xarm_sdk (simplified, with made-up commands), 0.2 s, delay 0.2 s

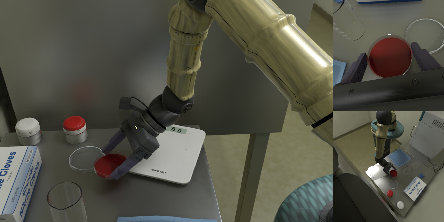R 464 -342 59, 73 22 -65, 29 -96 0, 84. Camera 376 285 647, -6 -81 -58, -100 7 0
arm.set_servo_cartesian([463.8, -342.2, 59.4, -179.6, -49.8, 16.6])
arm.set_gripper_position(650)

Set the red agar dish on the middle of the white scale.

arm.set_servo_cartesian([425.8, -363.8, 60.9, -179.6, -49.9, 0.5])
arm.set_gripper_position(629)
